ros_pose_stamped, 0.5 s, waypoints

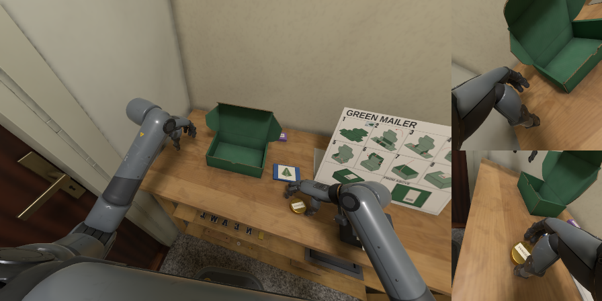R 406 -217 24, -11 12 -99, 72 70 1, 68, tips 17 5 124, 27 90 125, 6 90 125, -16 89 121. L 561 236 128, -1 1 -100, -93 37 1, 69, tips 16 -4 124, 27 -89 125, 6 -90 125, -16 -90 121. Base. Head 8 50. Camera 126 11 616, 64 9 -77, 14 -99 0
right_pose: {position: {x: 0.4056, y: -0.2165, z: 0.0245}, orientation: {x: -0.389, y: -0.918, z: -0.036, w: 0.073}}
right_gripper: {position: 0.0679}
right_thumb: {thumb_x: 0.0167, thumb_y: 0.0053, thumb_z: 0.1236}
right_index: {index_x: 0.0275, index_y: 0.0898, index_z: 0.1246}
right_middle: {middle_x: 0.0056, middle_y: 0.0897, middle_z: 0.1246}
right_ring: {ring_x: -0.0164, ring_y: 0.0891, ring_z: 0.1214}
left_pose: {position: {x: 0.5612, y: 0.2363, z: 0.1277}, orientation: {x: 0.562, y: -0.827, z: -0.005, w: 0.002}}
left_gripper: {position: 0.0693}
left_thumb: {thumb_x: 0.0163, thumb_y: -0.0038, thumb_z: 0.1239}
left_index: {index_x: 0.0274, index_y: -0.0894, index_z: 0.1251}
left_middle: {middle_x: 0.0056, middle_y: -0.0898, middle_z: 0.1249}
left_ring: {ring_x: -0.0165, ring_y: -0.0900, ring_z: 0.1208}
base: {forward: 0.0000, left: 0.0000, turn_left: 0.000}
head: {pan: 0.141, tilt: 0.874}

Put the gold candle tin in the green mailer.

right_pose: {position: {x: 0.4056, y: -0.2155, z: 0.0203}, orientation: {x: -0.389, y: -0.918, z: -0.036, w: 0.073}}
right_gripper: {position: 0.0504}
right_thumb: {thumb_x: 0.0166, thumb_y: 0.0146, thumb_z: 0.1238}
right_index: {index_x: 0.0264, index_y: 0.0787, index_z: 0.1246}
right_middle: {middle_x: 0.0056, middle_y: 0.0779, middle_z: 0.1246}
right_ring: {ring_x: -0.0154, ring_y: 0.0790, ring_z: 0.1214}
left_pose: {position: {x: 0.5613, y: 0.2364, z: 0.1275}, orientation: {x: 0.562, y: -0.827, z: -0.005, w: 0.002}}
left_gripper: {position: 0.0697}
left_thumb: {thumb_x: 0.0164, thumb_y: -0.0035, thumb_z: 0.1239}
left_index: {index_x: 0.0271, index_y: -0.0897, index_z: 0.1251}
left_middle: {middle_x: 0.0056, middle_y: -0.0900, middle_z: 0.1250}
left_ring: {ring_x: -0.0161, ring_y: -0.0903, ring_z: 0.1208}
head: {pan: 0.143, tilt: 0.873}
